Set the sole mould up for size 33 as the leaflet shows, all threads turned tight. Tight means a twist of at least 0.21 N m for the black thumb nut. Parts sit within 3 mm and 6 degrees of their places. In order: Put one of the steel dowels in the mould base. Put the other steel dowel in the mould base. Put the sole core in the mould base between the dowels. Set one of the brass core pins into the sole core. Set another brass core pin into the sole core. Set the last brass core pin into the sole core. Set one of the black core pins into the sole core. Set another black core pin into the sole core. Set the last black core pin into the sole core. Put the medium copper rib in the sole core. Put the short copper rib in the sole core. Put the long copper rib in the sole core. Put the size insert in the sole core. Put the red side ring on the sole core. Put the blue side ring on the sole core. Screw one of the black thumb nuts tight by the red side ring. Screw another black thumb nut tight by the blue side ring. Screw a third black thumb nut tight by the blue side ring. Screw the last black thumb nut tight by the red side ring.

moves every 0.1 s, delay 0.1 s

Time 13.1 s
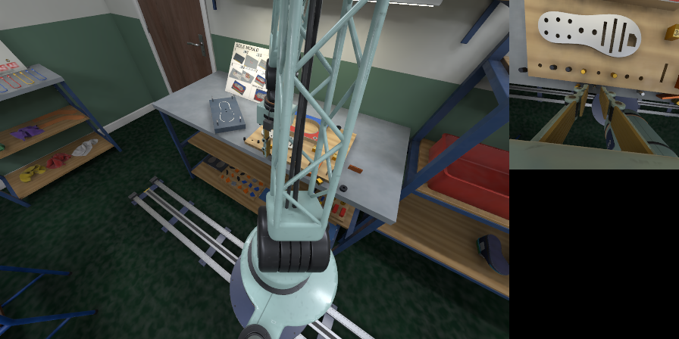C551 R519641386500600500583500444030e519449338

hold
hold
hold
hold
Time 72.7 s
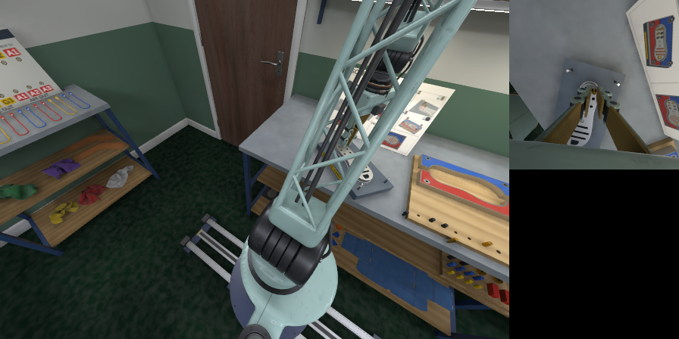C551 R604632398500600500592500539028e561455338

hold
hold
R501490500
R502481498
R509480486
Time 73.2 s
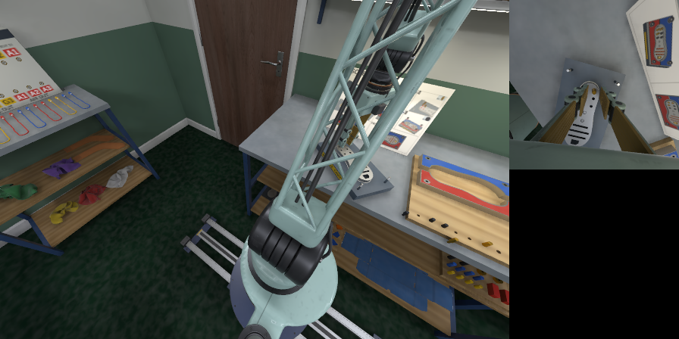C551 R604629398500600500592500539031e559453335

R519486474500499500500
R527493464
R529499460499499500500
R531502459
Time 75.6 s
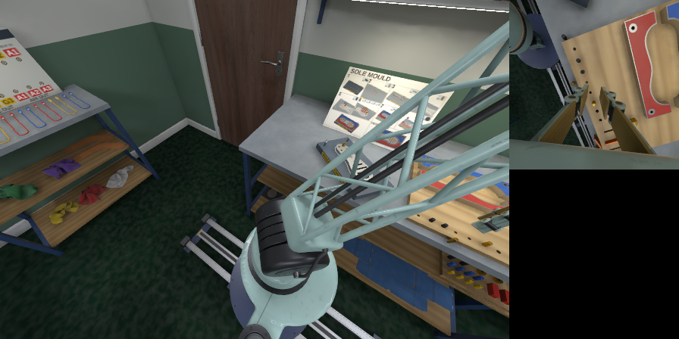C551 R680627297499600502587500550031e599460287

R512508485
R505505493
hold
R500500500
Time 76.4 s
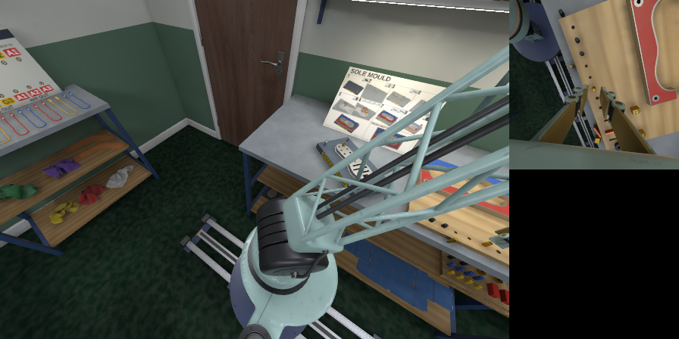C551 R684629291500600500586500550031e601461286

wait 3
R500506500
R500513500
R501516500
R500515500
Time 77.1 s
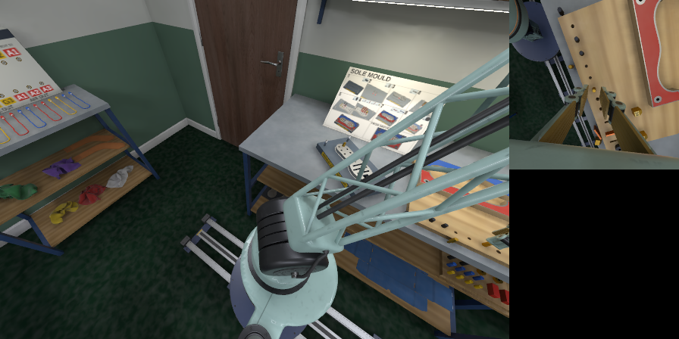C551 R685633291500600500586500550031e604463286

R499514500
R500513501
R500507500
hold
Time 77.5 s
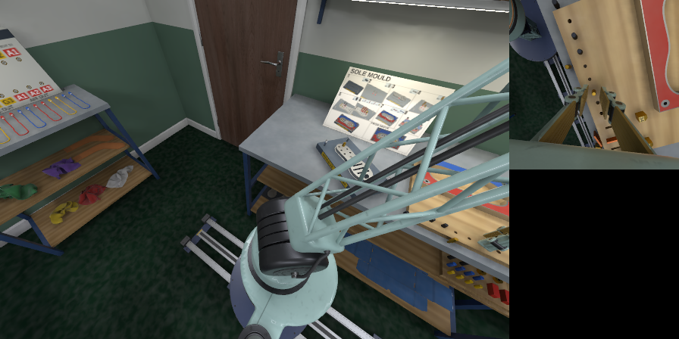C551 R685639291500600500586500550031e608465287

hold
hold
R500500500500500500469
hold
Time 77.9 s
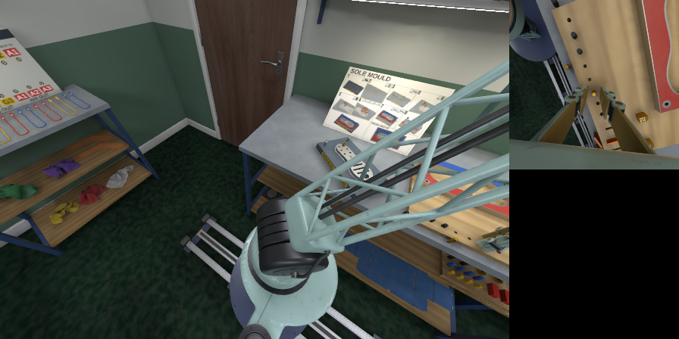C551 R685639291500600500586500550031e608465287

hold
hold
hold
hold
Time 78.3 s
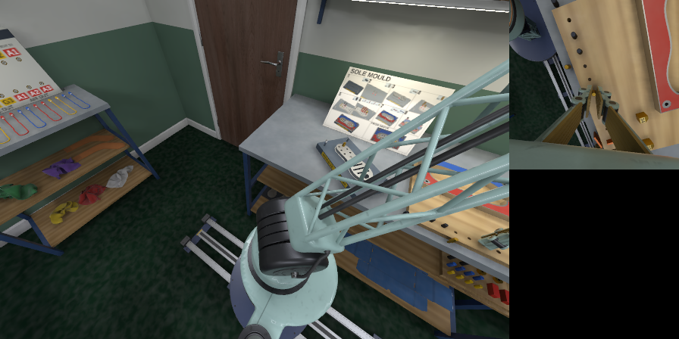C551 R685639291500600500586500550010e608465287

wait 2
R500490501
R498480503500499500500
R488477514500495500500
R478483527500490500500
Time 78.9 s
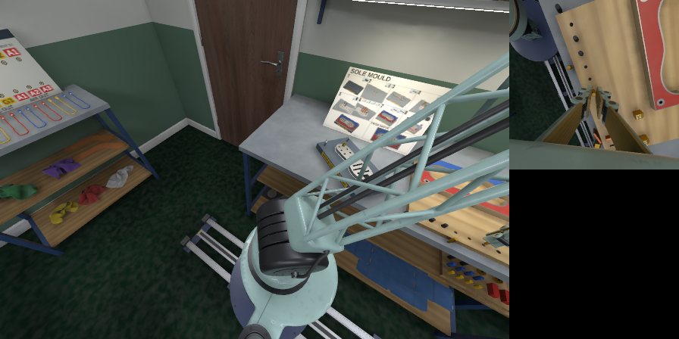C551 R682632294500600500585499553010e602461288

R470489536499487501500
R467494540500486501500
R467496542501486501500
R467496541502486502500
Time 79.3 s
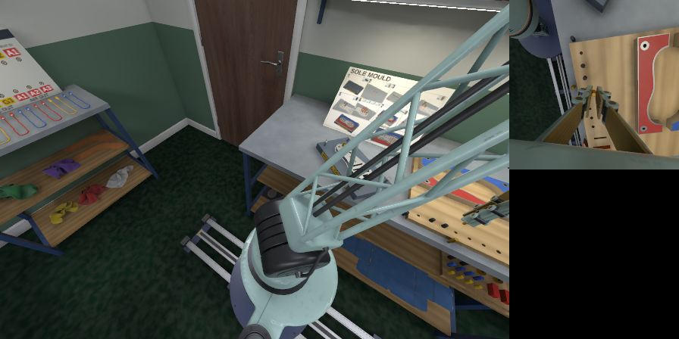C551 R669629311502600498572500569010e590456296

R466496541502485502500
R466496541502485502500
R466496541502486502500
R467497541501486502500
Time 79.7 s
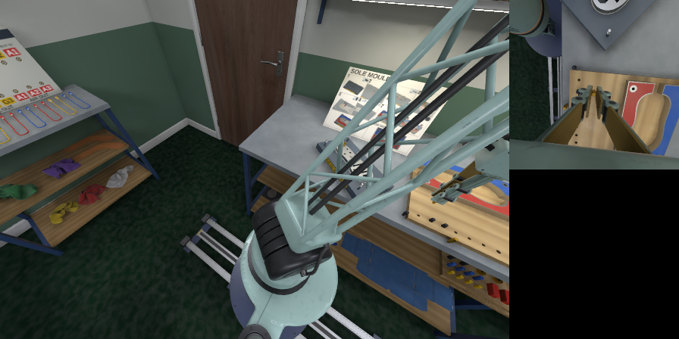C551 R654627328502600498555500584010e581452304

R467496541502485502500
R466496541502485502500
R467497540502486502500
R467496541502486502500
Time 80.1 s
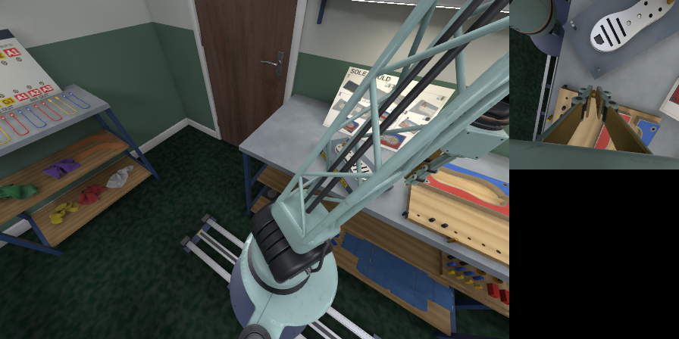C551 R637625348502600498533501594010e572450310

R466496541502485502500
R466496541502485502500
R466497541502485502500
R466497541502486503500
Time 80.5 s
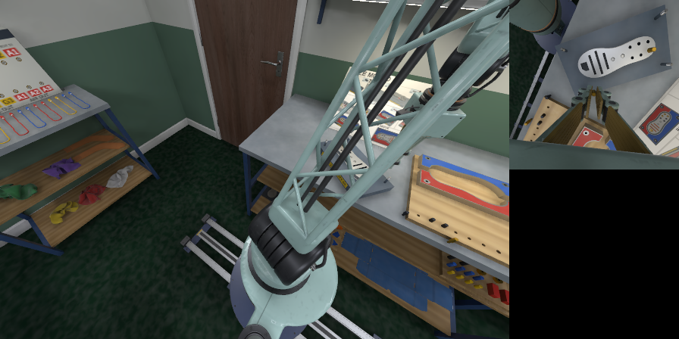C551 R624623364502600498513501599010e563449317

R467496542502486503500
R467496542502485502500
R467496542502485502500
R467497541502486502500
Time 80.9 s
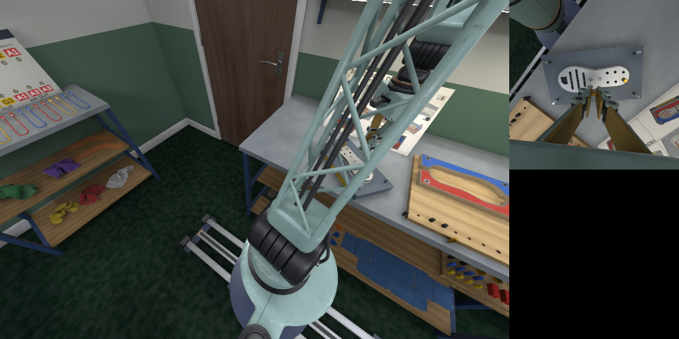C551 R610622382502600498491502600010e556449324

R468500539502486503500
R472505536502488503500
R483512523502492502500
R493517509
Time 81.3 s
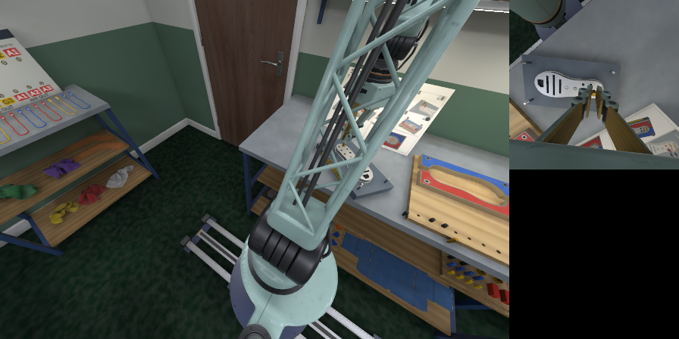C551 R598624396501600498474502597010e553451332

R499512502
R500505500
hold
hold
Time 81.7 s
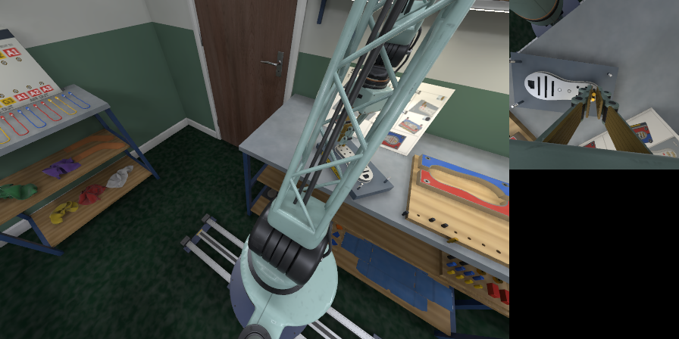C551 R597627396500600500474500596010e555451333

hold
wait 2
R500501500
R500503500
R500505500
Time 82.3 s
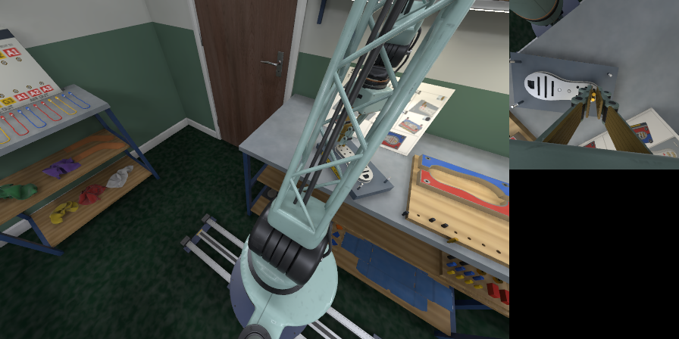C551 R597627396500600500474500597010e555452334

R500505500
R500504500
R500504501
R501505501
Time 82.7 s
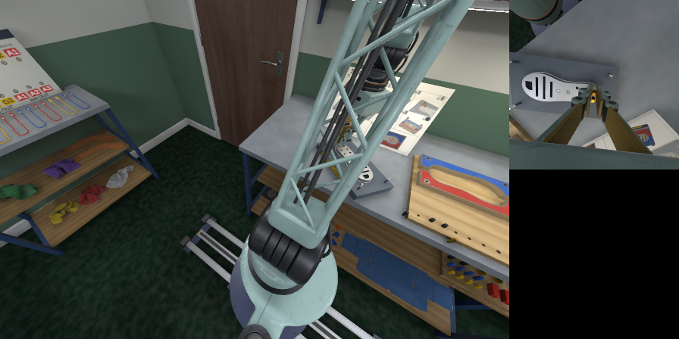C551 R597630396500600500474500597010e556452335

R501505500
R500504500
R500504500
R500504500
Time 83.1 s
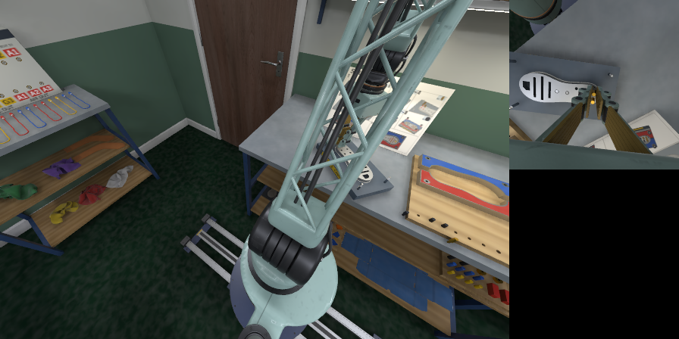C551 R598632396500600500474500597010e557453337

hold
hold
R500500500
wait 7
R500500500500500500514
hold
hold
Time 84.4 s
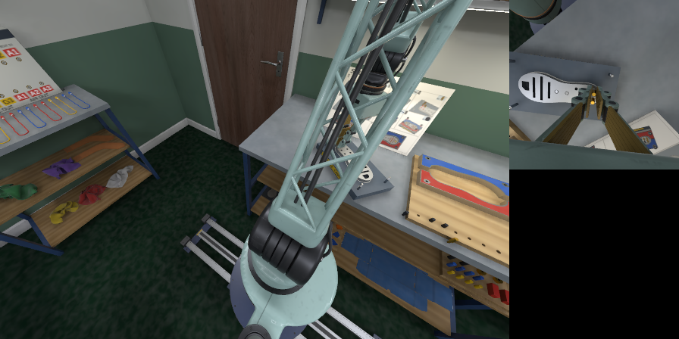C551 R598632396500600500474500597016e557453337

hold
hold
hold
R500491500
R501482498
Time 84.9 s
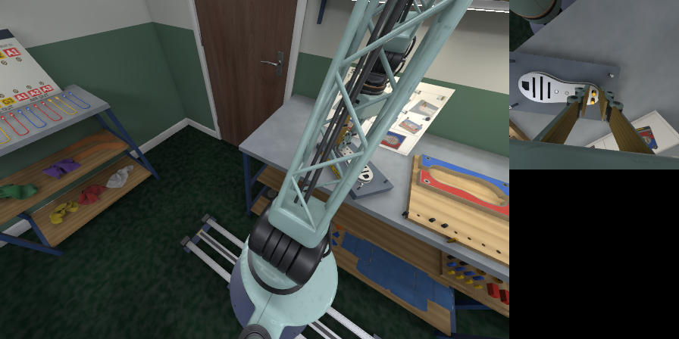C551 R598631396500600500474500597024e556453336

R506475488500503500500
R514476478500507500500
R521486467500511501500
R525498460499514501500
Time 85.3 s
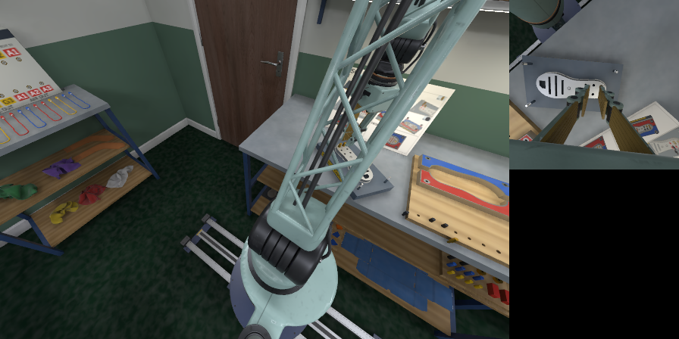C551 R603621388500600501483499599024e555449325

R527504456498514500500
R527504455498514499500
R527504456498515499500
R527504456498515499500
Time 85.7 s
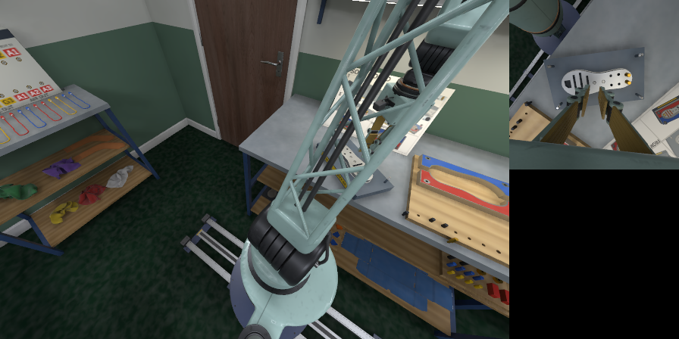C551 R615623369499600502505498600024e559448317

R527504455498514499500
R528504455498514498500
R527504456497514498500
R526504456497514499500
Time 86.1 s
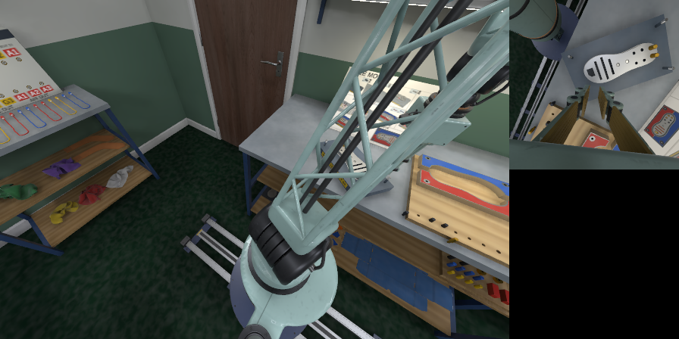C551 R627624350499600502527498596024e565448309

R527505455497515499500
R528505454497515499500
R527504456497514499500
R527504456497514499500
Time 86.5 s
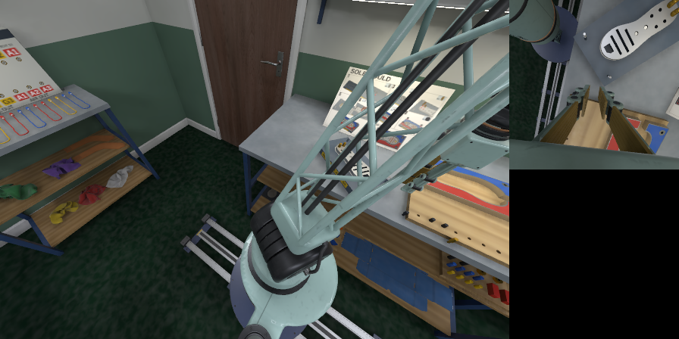C551 R639626331498600502547499588024e572449302

R527504456497514498500
R528505455497514498500
R527504455497514499500
R527504455497514499500
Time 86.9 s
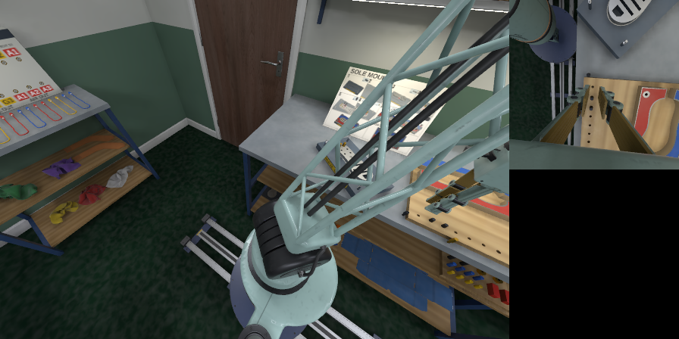C551 R651627311499600502565499576024e579451294

R527504457497514499500
R524505461497513499500
R518507472498509499500
R510509483498506499500
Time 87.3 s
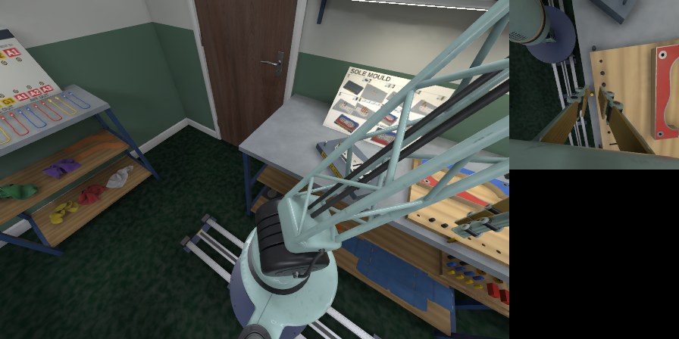C551 R661629295499600502578500562024e587453287

R505507492
hold
hold
hold
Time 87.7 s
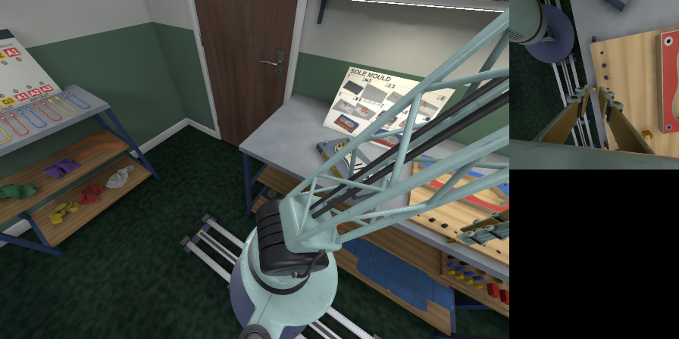C551 R662631294500600500579500561024e588454287

hold
hold
hold
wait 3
R500506500
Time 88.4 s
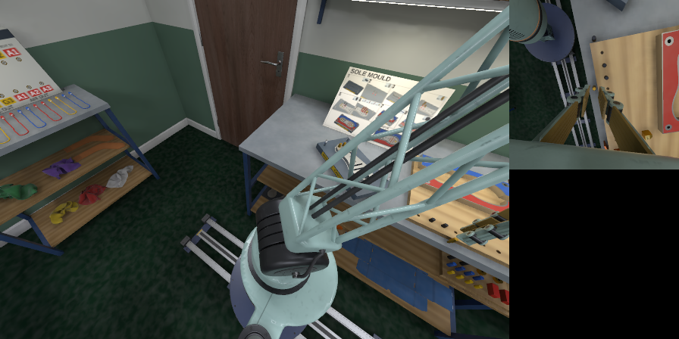C551 R662631294500600500579500561024e588454287

R500513500
R501516500
R500516500
R500515500
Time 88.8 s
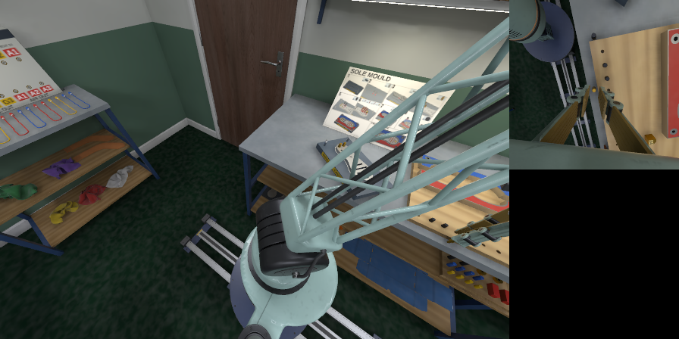C551 R662637294499600500579500561024e594457288

R500512500
hold
R500502500
R500500500
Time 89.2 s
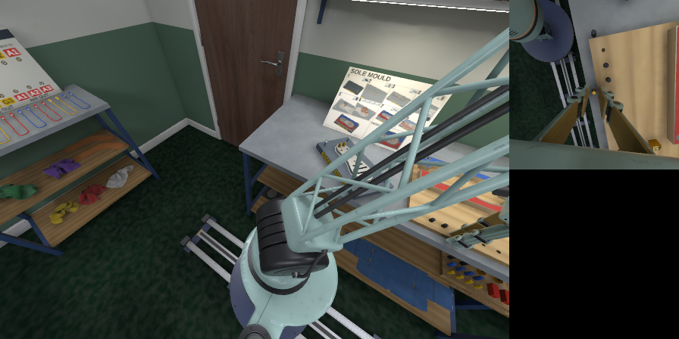C551 R662640294500600500579500561024e596458288

hold
R500500500500500500476
R500500500
hold
hold
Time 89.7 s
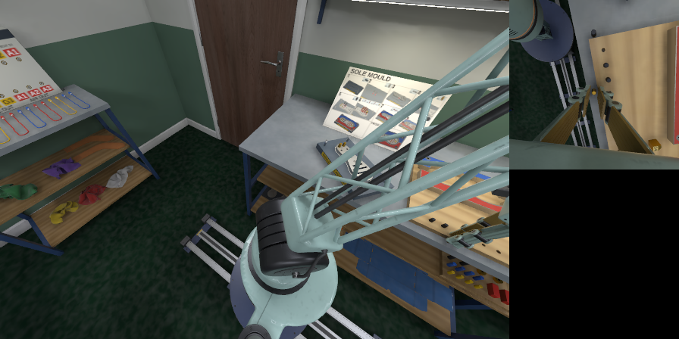C551 R662640294500600500579500561011e596458288

hold
hold
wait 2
R499489501
R497479504
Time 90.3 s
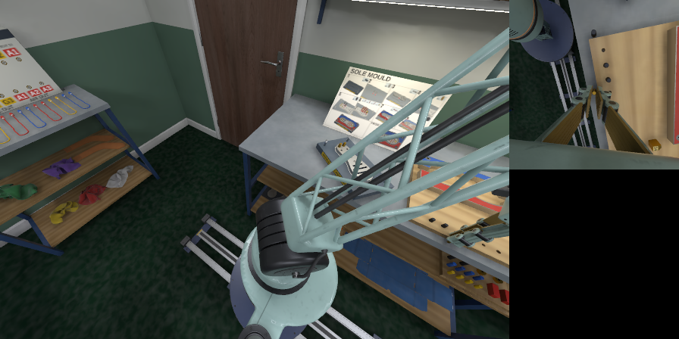C551 R662639294500600500579500561010e594457288

R486477514500502500500
R474482526500505500500
R466487535500506500500
R462492538500506501500
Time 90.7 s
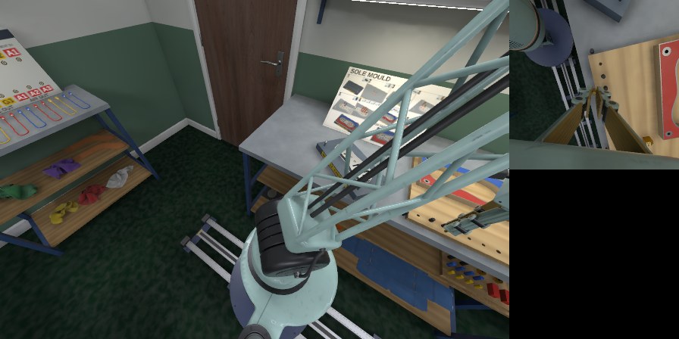C551 R652630304502600499583499556010e581451292

R462496539501507502500
R461495540502507502500
R462495540502507502500
R464495541502507502500
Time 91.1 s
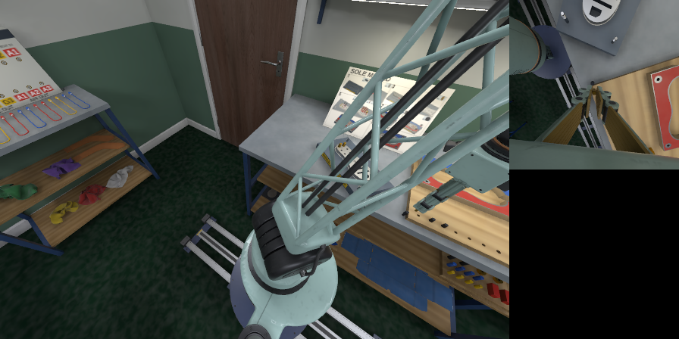C551 R636628321502600498588499547010e569448299

R466495543503507502500
R467495545503506502500
R470495546503507502500
R472496547503507503500
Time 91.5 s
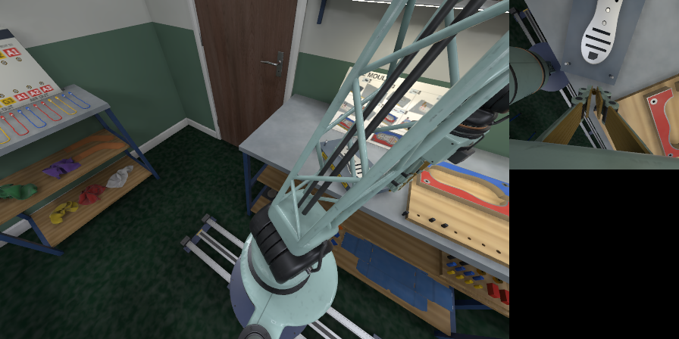C551 R621626340503600498593498537010e560446306

R474495548503507503500
R476495550503507502500
R478495551503507502500
R479496551503506502500
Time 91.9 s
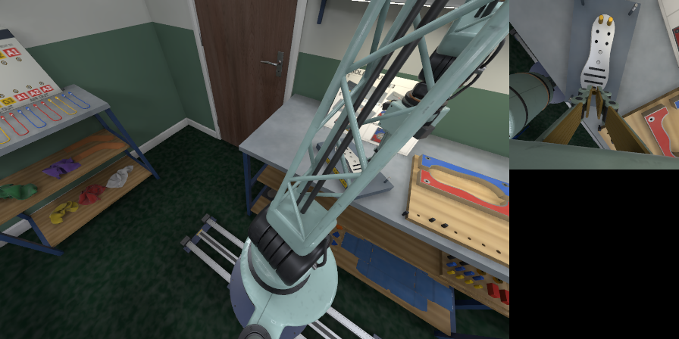C551 R611623361502600498596499527010e555446313

R481495552503506502500
R481496552502507502500
R482499549502507502500
R484504545503506502500
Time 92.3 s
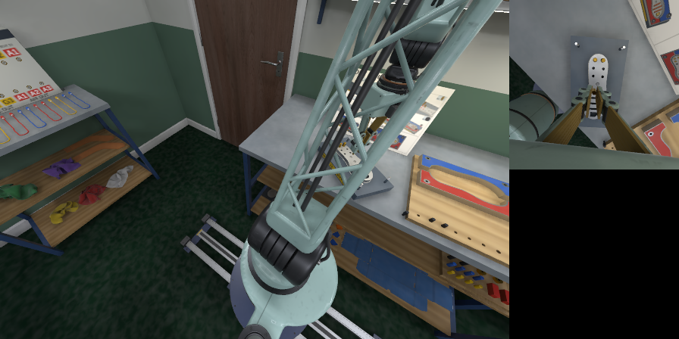C551 R602621383502600497599499517010e553448324

R490512529
R496517513
R499513503
hold
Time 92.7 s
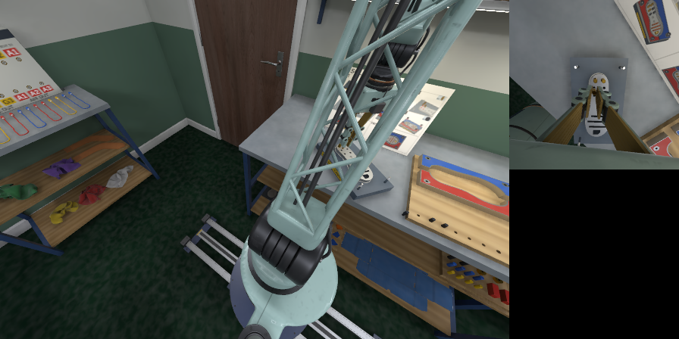C551 R599627391500600500599500514010e555451331

R500500499500501500500
hold
R500500501
hold
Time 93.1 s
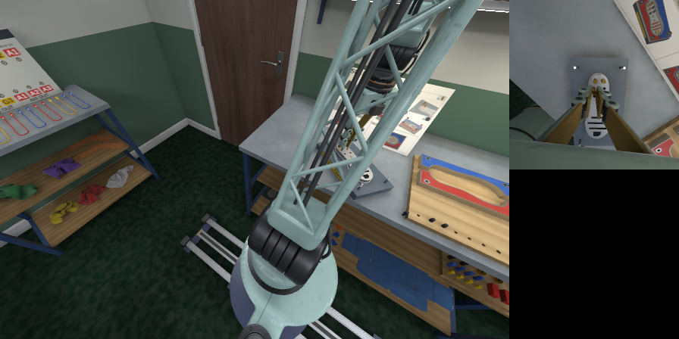C551 R599627391500600500599500513010e555451331

hold
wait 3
R500501500
R500503500
R500505500
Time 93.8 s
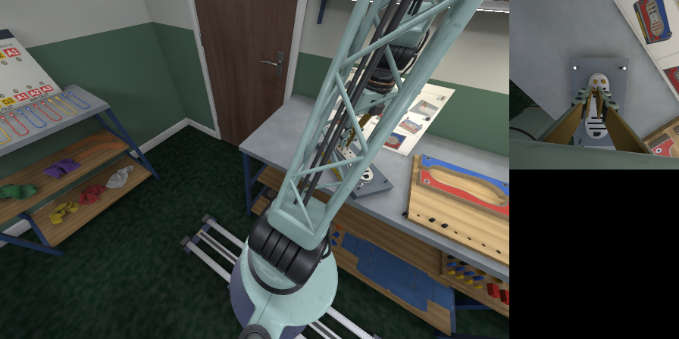C551 R599628391500600500599500513010e556451331

R500505500
R500505500
R500504500
R500504500
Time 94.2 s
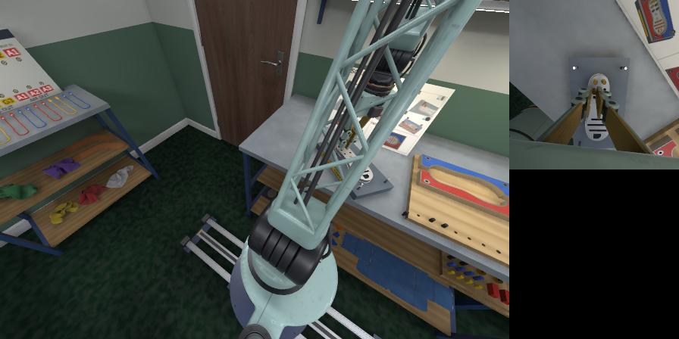C551 R599630391500600500599500513010e557452332

R500505500
R500505500
R500505500
R500503500
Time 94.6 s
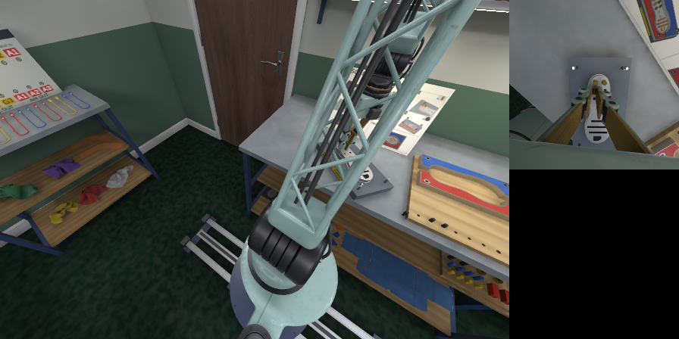C551 R599632391500600500599500513010e558452334

hold
R500500500
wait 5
R500500500500500500514
hold
hold
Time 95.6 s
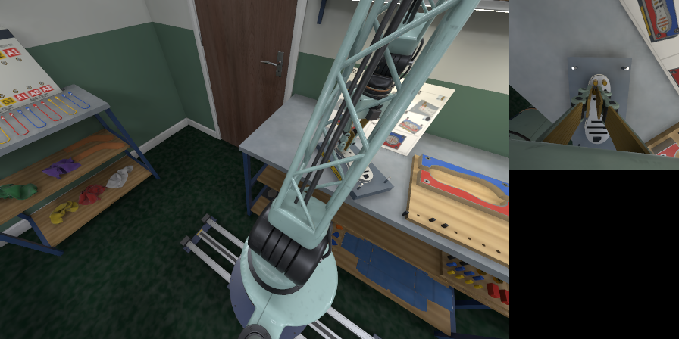C551 R599632391500600500599500513010e558452334

hold
hold
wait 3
R500491500
R501482498
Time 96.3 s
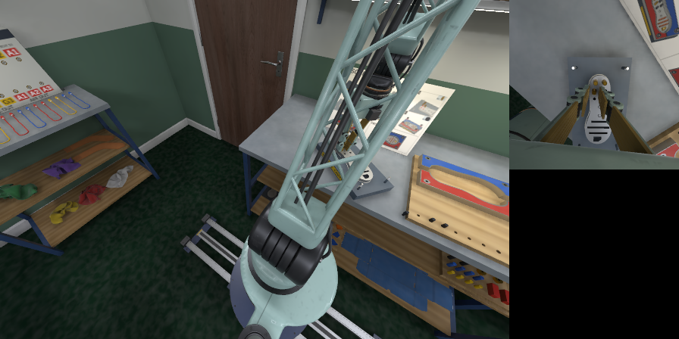C551 R599632390500600499599500513025e557452333

R507479486
R515484473
R520491461
R522498457500500500500
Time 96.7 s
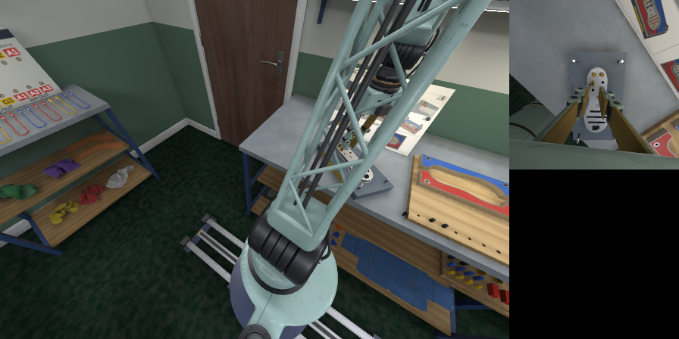C551 R604623383500600500599500514025e555448323

R523501455
R523501454
R523501455
R523501455
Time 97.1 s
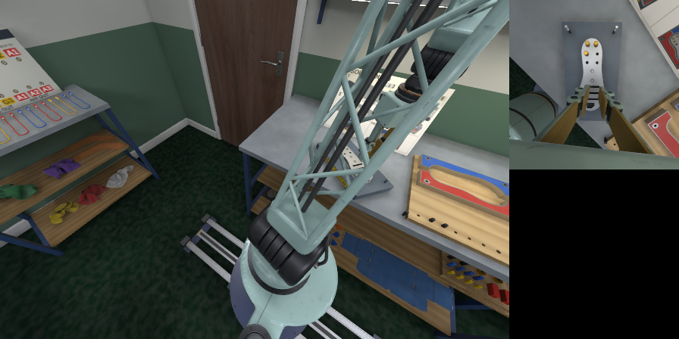C551 R614624363499600502599501514025e559447313

R523501454
R523501454
R523501454
R523502454
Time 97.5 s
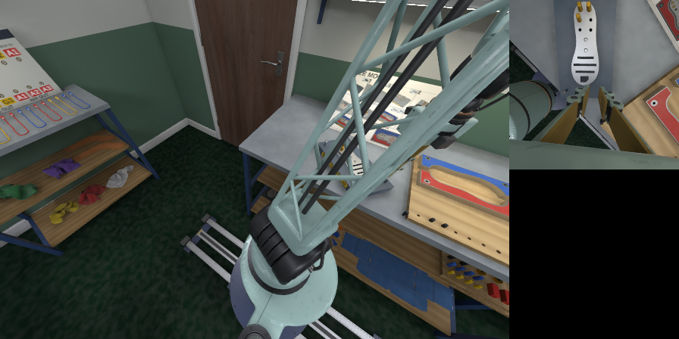C551 R625624341499600503599501514025e562446304

R523502454
R523502455
R520508460
R517515467
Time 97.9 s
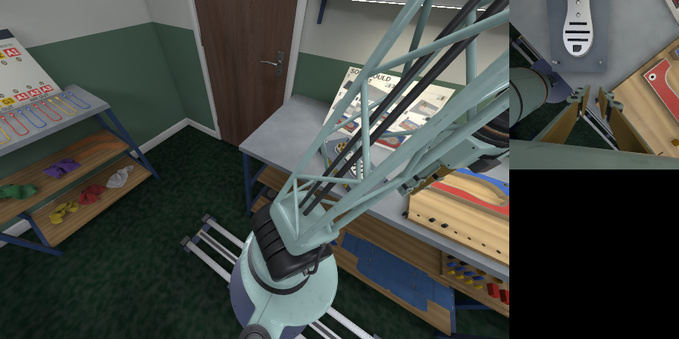C551 R634624325499600503599501514025e568447298

R510519480
R504519492
R500512499
R500504500
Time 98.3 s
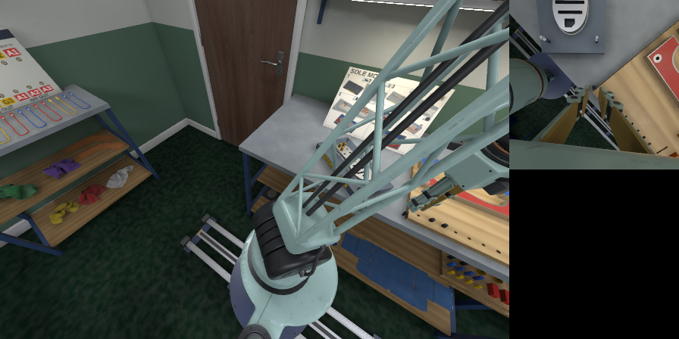C551 R638632317499600501599501514025e575450298

hold
hold
hold
hold
